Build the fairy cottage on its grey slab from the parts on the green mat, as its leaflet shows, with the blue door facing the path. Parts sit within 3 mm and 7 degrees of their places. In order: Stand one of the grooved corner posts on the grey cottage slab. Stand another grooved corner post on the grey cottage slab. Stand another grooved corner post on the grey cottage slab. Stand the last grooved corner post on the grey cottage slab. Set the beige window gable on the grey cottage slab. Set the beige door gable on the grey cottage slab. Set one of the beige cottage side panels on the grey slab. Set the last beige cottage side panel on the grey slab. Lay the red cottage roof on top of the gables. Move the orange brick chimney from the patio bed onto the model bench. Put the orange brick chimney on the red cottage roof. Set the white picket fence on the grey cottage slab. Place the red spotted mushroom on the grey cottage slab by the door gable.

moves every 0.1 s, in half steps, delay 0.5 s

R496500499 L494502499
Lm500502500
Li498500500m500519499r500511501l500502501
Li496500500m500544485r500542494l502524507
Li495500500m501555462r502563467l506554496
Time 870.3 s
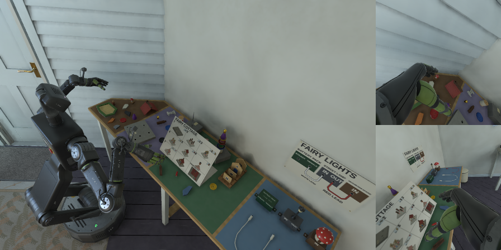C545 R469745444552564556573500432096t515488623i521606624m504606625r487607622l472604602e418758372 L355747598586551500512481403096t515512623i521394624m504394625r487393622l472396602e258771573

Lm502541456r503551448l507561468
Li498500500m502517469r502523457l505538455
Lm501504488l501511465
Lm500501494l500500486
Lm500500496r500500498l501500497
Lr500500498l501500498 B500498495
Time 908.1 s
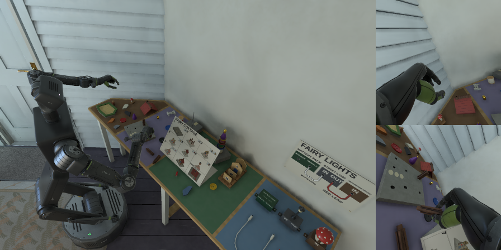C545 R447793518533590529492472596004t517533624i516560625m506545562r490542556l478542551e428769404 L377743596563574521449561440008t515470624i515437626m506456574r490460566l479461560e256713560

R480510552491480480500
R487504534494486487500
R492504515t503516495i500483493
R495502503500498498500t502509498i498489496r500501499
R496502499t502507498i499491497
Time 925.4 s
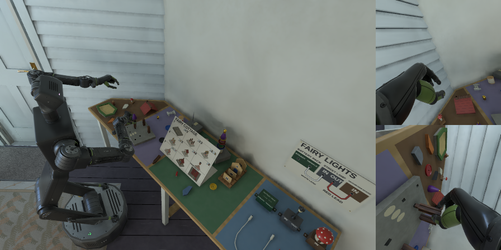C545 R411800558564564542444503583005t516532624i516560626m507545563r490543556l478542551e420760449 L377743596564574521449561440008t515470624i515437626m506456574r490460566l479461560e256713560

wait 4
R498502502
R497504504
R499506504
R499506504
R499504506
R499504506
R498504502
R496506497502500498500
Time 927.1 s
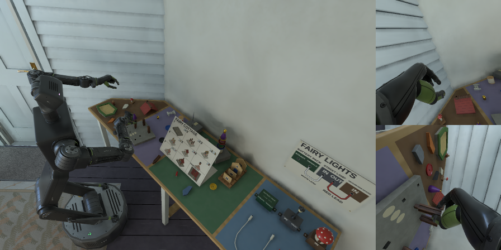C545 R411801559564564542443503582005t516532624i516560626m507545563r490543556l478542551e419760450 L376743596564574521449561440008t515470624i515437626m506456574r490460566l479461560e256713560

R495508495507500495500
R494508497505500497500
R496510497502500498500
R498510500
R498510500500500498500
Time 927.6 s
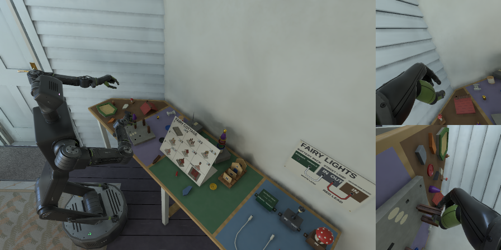C545 R411803558565561545443500582005t516532624i516560626m507545563r490543556l478542551e418764448 L376743596564574521449561440008t515470624i515437626m506456574r490460566l479461560e256713560

Rt500510497i502490496
R498500500t501512497i502487496
hold
Ri502488496
hold
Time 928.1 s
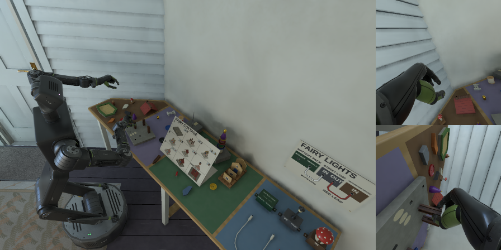C545 R410805557567557547443499582005t515532624i516560626m507545563r490543556l478542551e416767446 L376743596564574521449561440008t515470624i515437626m506456574r490460566l479461560e256713560

hold
hold
Rt500506498i501494498
Rt499500500i500500501
Rt500498500i500502500
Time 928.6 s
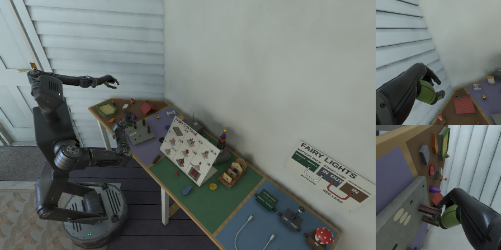C545 R410805557567557547443499582005t515533624i516559626m507545563r490543556l478542551e416767446 L377743596564574521449561440008t515470624i515437626m506456574r490460566l479461560e256713560

Rt500496500i499503500
hold
hold
Rt501500500i500502500m500499505r500498504l500498504
Rt500501500m500499504l500499503
Rt500498500i500504499m500499508r500498507l501498506
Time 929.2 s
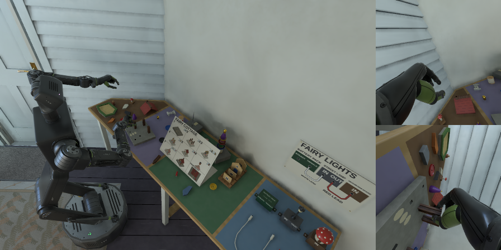C545 R410805557567557547443499582007t515531624i516561626m507545563r490543556l478542551e416767446 L377743596564574521449561440008t515470624i515437626m506456574r490460566l479461560e256713560

Rr500500504l500500503
Ri500502500m499501504r500500504l500500503
Rm499500502r500500502l500500502
Rt500498500i500501500m500500502r500500502
Rm500500502r500500502
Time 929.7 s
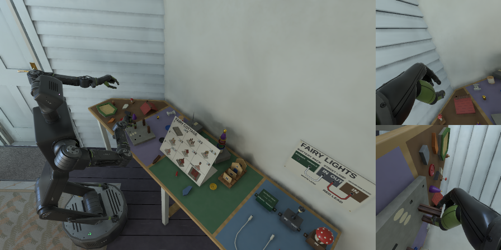C545 R410805557567557547443499582011t515529624i515565626m507544566r490541559l478540553e416767446 L376743596564574521449561440008t515470624i515437626m506456574r490460566l479461560e256713560

Rm500500502l501500501
R494500499r500499501
R489494494 L501504496500502500500i500499500
R481488489500500502500l500499501 L510508487499506504500
R479480481499504504500 L524514473499514508500t500502500i500498500
R480470471501510510500 L538522459499520510500i500498500
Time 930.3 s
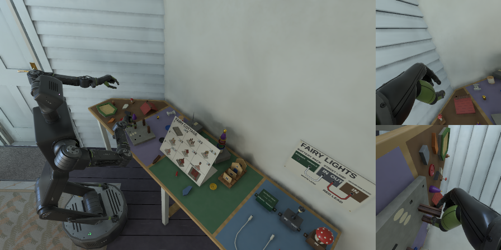C545 R410805557567557547443499582016t515525624i515569625m506543573r490541565l478540558e416767446 L376743596564574521449561440008t515470624i515437626m506456574r490460566l479461560e256713560

R490464460501518518500t500503500i500498500 L552530445498528514500t500503500i500496500
R505460454500526526500t501509498i501492498m500500498r500500498l500501498 L564534433499532518500
R517458452501532533500t500503500i500498500m500501500r500501500l501500500 L571538425499534518500t500504500i499496500
R524460449503538537500t501508498i501492498m500500498r500500499l501500499 L572540422499536518500
R530462446503540537500t500499501i500501501m500500501r500500501l500500501 L570542421497536518500i500497500
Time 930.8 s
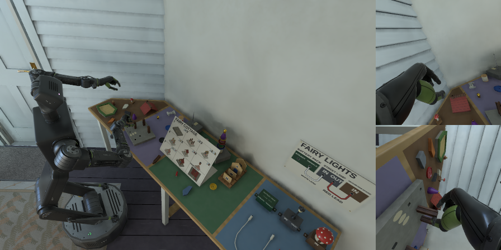C545 R407801554567559546445498583016t515525624i515569625m506543574r490540566l479539560e417767444 L381745591562577516442558443009t515471624i515436626m506456574r490460566l479461560e258713562

R530460446503540537500t500506499i500494499m500500499r500500499l500500499 L570542421498534516500
R532460444505542537500t499498501i499502501m500500501r500500501l500500501e511504469 L570544421500532516500t500501500e616544535
R533460442507542537500t500496501i499503501m500500501 L570546419500532516500
R535462440507542535500t500495501i499503501 L568548421500532516500
R535462440507544535500 L568552421498530516500
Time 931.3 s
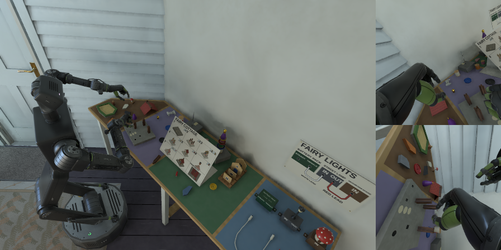C545 R410790540558576530472484595006t516532623i516562624m506543573r490540565l479539559e419770437 L399755571551586497419546464016t515475624i515431626m506456574r490460566l479461560e275719574

R533464440507544535500t500501500 L566550423498530516500
R533464438509544534500t500501500 L566552421500530514500
R535464436510544532500t500504499i500497499l500500499 L566554421500528514500
R536464434512546532500t500507498i501493498m500500498r500500498l500500498 L564558420498528514500e624520467
R538466433512546530500t500502500i500498500m500501500r500500499l500500499 L562560422498528514500e621518457
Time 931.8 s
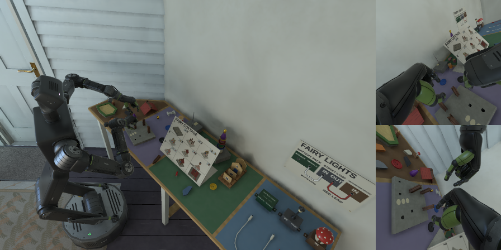C545 R420780524537591517516476596010t515529624i515564625m506543574r490540566l479539560e420773429 L419767549533593483406532490018t514476624i515430626m506456574r490460566l479461560e303729582

R538468431512546530500t501505499i501495499m500500499r500500498l500500499 L562560424498528514500e617522446
R536466430512546528500t501508498i501492498m500500497r500500497l501500497 L560564424498526514500
R537468429512546526500t500496501i500503501m500500501r500500501l500500501 L560566424498526512500
R537468429514548526500t499493502i499507502 L558566423500526512500
R537470427515548524500l500500502e508496471 L555564427500524512500
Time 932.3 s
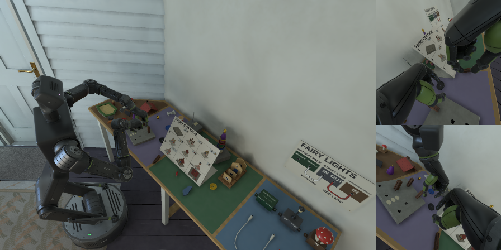C545 R429770506513598516560479577002t515534623i516560624m506543573r490540565l479539559e419775423 L437782527514596475403518517018t514476624i515430626m506456574r490460566l479461560e333736578

R537470427515546522500l500500501e523484451 L548560434499522510500
R539470425515546520500e544462419 L538552445499518508500
R538470421516548518500e547448398 L526538459499514504500
R538472417516550516500e536448392 L514524476500508502500
R538472417518550515500e519452398 L504514488
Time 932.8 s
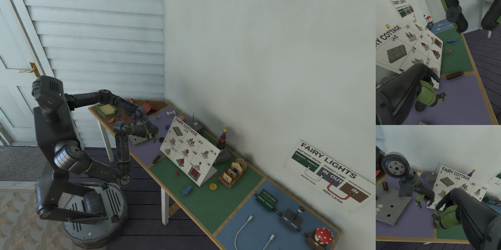C545 R439761487497596528590491542006t515532624i516562625m506544574r490540565l478539559e419777418 L453799506493596473409505541018t514476624i515430626m506456574r490460566l479461560e360744561

R539472415518550515500e507456398
R541472413518552513500e499450395
R541476409517552509500e488444387
R541478413515550506500e481442392 L494498501500502500500
R535480424514544504500e475442405
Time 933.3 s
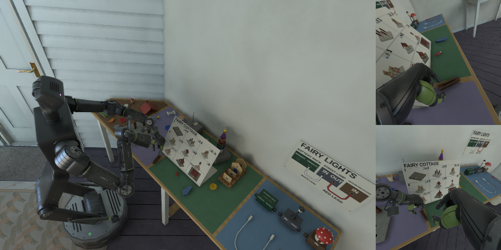C545 R451753466497590544600505498008t515530625i516563625m506544574r490540566l478539560e428767399 L462810494484595473415500553018t514476624i515430626m506456574r490460566l479461560e376750539

R527486441512534504500e475450424
R516490460508524501500e478458442
R507494479504514501500e485472463
R501498492
hold
